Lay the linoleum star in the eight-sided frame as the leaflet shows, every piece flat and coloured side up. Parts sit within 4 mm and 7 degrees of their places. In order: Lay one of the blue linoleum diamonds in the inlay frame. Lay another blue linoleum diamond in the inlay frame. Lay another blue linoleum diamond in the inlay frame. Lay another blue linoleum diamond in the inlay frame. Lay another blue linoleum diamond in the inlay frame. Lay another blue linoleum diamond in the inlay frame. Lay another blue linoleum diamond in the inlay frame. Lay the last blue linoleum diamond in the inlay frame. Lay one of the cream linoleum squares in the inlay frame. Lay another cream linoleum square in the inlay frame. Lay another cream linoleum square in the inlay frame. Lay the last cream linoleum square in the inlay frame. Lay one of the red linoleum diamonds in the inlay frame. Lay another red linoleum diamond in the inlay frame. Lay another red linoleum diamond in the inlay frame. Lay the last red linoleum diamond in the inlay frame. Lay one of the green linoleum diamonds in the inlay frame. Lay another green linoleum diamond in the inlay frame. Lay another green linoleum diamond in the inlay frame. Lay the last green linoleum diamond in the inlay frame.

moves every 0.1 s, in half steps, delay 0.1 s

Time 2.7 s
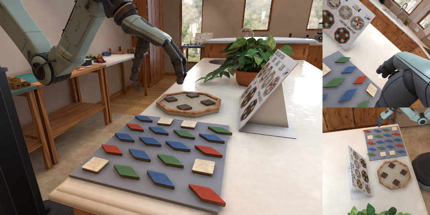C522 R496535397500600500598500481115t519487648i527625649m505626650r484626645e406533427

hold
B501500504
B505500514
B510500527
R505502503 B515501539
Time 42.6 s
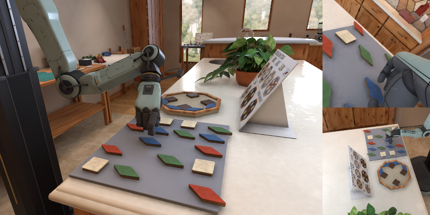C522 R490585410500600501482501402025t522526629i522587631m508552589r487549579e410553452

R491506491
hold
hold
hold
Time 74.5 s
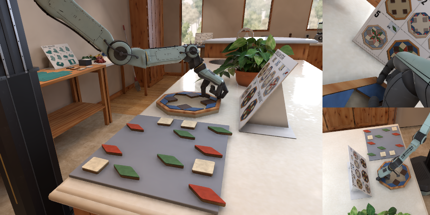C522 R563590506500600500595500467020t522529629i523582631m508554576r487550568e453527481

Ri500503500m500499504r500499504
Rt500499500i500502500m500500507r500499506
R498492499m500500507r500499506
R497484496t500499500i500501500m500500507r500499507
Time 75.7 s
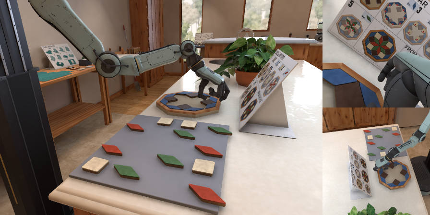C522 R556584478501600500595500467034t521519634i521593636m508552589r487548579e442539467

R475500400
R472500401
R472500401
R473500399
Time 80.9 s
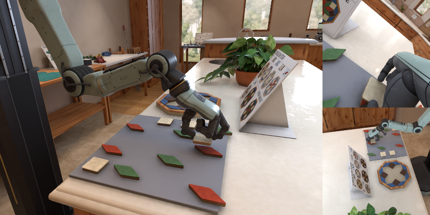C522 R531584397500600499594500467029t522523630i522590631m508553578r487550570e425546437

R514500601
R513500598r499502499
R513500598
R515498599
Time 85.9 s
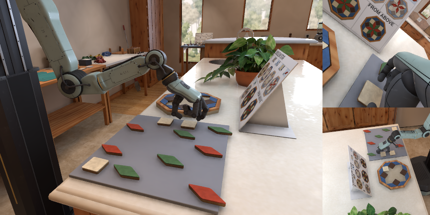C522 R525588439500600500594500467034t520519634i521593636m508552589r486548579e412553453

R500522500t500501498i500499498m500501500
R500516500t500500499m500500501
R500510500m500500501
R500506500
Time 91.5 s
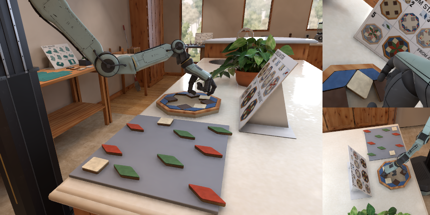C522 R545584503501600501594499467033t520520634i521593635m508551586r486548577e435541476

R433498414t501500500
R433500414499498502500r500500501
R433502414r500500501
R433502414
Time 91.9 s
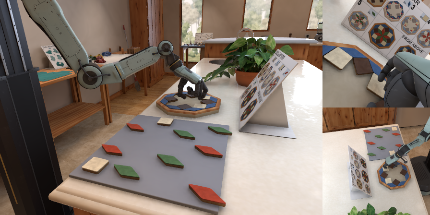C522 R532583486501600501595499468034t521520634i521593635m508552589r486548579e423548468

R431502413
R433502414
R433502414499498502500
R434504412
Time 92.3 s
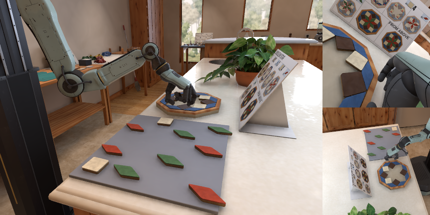C522 R515584464501600501595499468034t521520634i521593635m508552589r486548580e404555458

R441506420
R448510433
R460510451
R474510468
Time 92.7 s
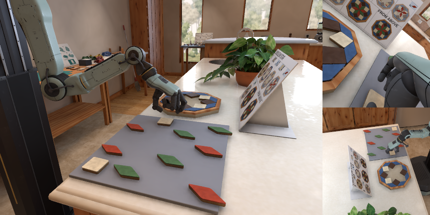C522 R503585449501600501595500469034t521520634i521593635m508552589r486548580e391556456

R488506484
R497504494
hold
hold
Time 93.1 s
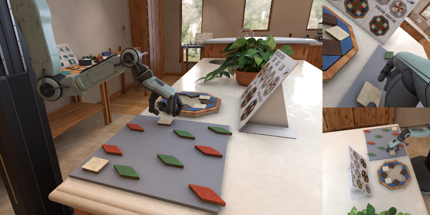C522 R502586447500600500595500469034t521520634i521593635m508552589r486548580e390556456

hold
R499512502
R501524503500498500500t500501497i500499498
R501526503t500502499i500497499r500500499
R500520500t500501498i500499498r500500501
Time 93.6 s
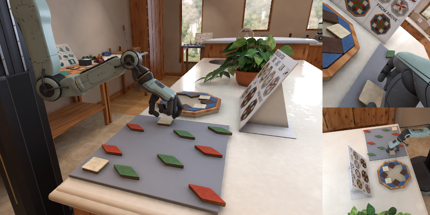C522 R502590447500600500595500469033t521520633i521592634m508552589r486548580e389556456

R498516499t500500499i500500499r500500501
R500510500r500500501
hold
hold
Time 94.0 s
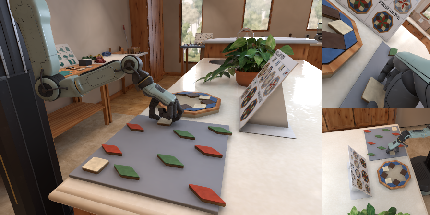C522 R502593447500600500595500469032t521521632i521592633m508552589r486548580e388556456

R500500500t501501497i501498497
Rt500502500i500498500r500500499
Rt500501498i500499498
R500502500i500500499
R500504500i500499498
R500504500t501504499i501496499
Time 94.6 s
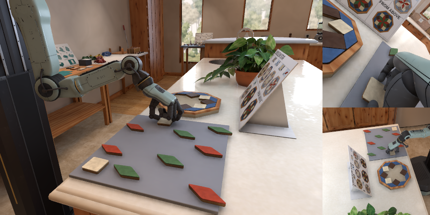C522 R502593447500600500595500469030t521522629i522590631m508552589r486548579e388556456

Rt501503500i500500499
Rt500502500i500498500
Rt500504500i501495499m500500497r500501497
Rt500505499i501493498m500500496r500500496
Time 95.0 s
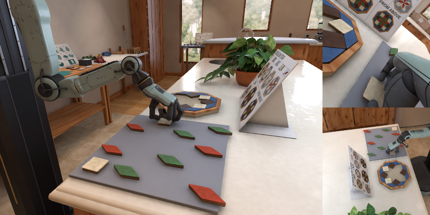C522 R502593447500600500595500469029t522523630i522591630m508552589r486548579e388556456

R500500500
R500490500m500500496r500500497
R502478505m500500496r500500497
R504468518i501493499m500500496r500500497
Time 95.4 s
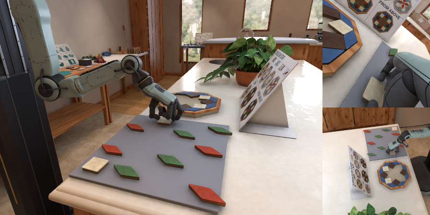C522 R502591448500600500595500469029t522523630i522590630m508553583r486549574e388556456

R507466533m500500496r500501497
R512472554499502502500m500500496r500501497
R516478575
R518486592m500501497r500501497
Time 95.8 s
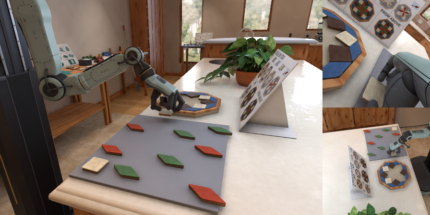C522 R504585459500600500595500469029t522523630i522590631m508553578r486549571e393556457

R521492600
R522498603
R521504600m500501499r500502498
R518508589502502501500
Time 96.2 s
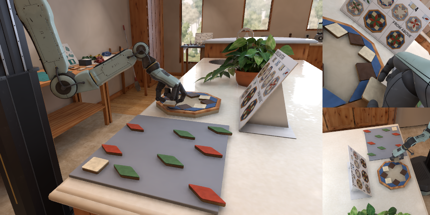C522 R508584479500600499595500468030t522523630i522590631m508554577r486550568e399555460

R514508571
R510508549
R505506528
R501504512
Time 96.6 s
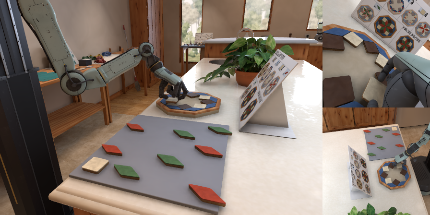C522 R511586494499600499595500467030t522523630i522590631m508554576r486552567e406554465

hold
R500500500
hold
hold
R498504499501500498500
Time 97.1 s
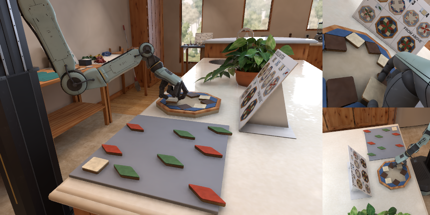C522 R511586494499600500595500468030t522523630i522590631m508554576r486552567e406554465

R498508499
R500510500
R500510500
R498510499
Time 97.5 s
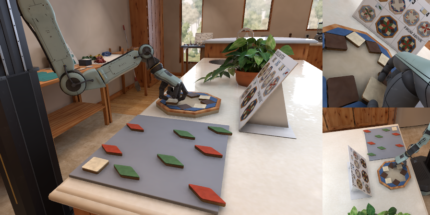C522 R511588494500600500595500468030t522523630i522590631m508554576r486552567e405554465

R496510498t500504499i501495499
Rt500501500i500498500
Rt500500501i500500501
R500492500t499499502i499501502
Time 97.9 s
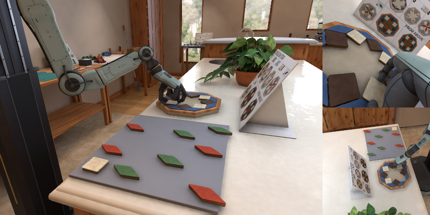C522 R510590494500600500595500468030t522523630i522590631m508554576r486552567e404554464

R497484496t500500501i500501500
R492480485t499497503i499503503m500499504r500498504
R483480468i499502503m500498508r500498506
R474482447i499502503m500498509r500499506
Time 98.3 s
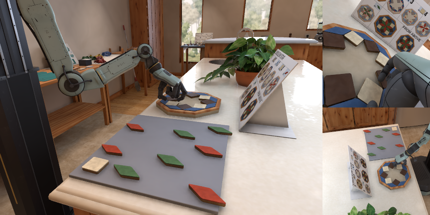C522 R509586490500600500595500468033t521520633i521593635m508553580r486550570e403554463

R464488428500502500500t499499501m500499508r500499507
R457492415m500500506r500499506
R453496406r500498505
R452498404r500499503
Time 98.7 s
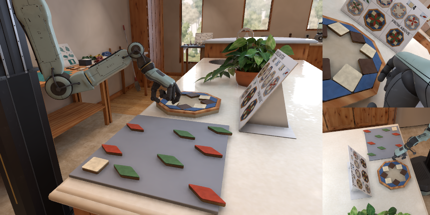C522 R501584475501600501594500467034t520520634i521593636m508552588r486549577e395556459

R453500406t501500500
R453500406497502501500
R454500404
R453502406
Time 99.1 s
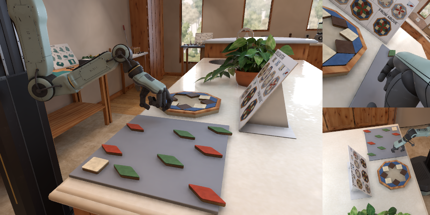C522 R490583454501600501594500466034t521520634i521593636m508552589r486548579e381556455

R454502409500502500500
R456500410
R456500413497502501500
R457500415497502501500
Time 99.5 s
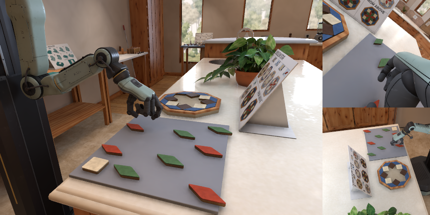C522 R479584431501600501594500466034t521520634i521593636m508552589r486548579e371555460

R459500416
R457502415
R459502416499502502500
R459500416
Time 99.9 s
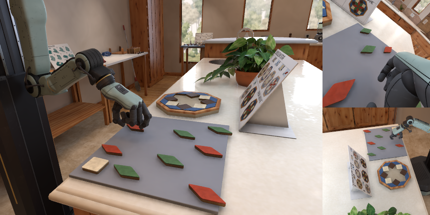C522 R469584412501600501594500465034t521520634i521593636m508552589r486548579e373555465

R458500414497502501500
R456500410
R453502406499502502500
R453504406
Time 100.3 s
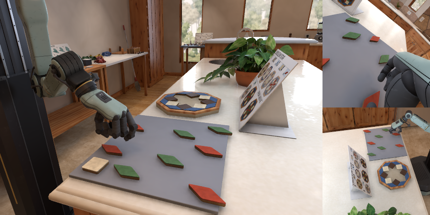C522 R460584392501600501593499464034t521520634i521593636m508552589r486548579e381556463

R461506417499502502500
R468508433
R477510454
R487508474
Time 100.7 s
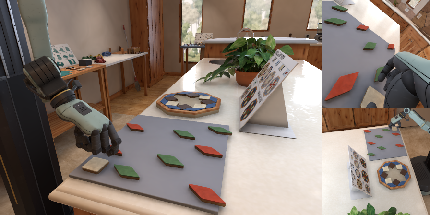C522 R453585378501600501593499463034t521520634i521593636m508552589r486548579e385556457

R494504490
hold
hold
R500500500500502500500
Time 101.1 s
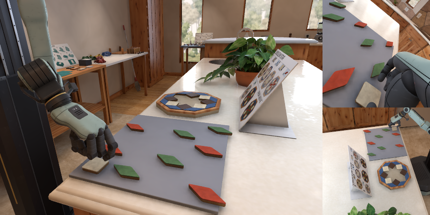C522 R451586375501600500593500463034t521520634i521593636m508552589r486548579e386556455

hold
hold
R498512504499500502500
R499524506t500501498i500498498
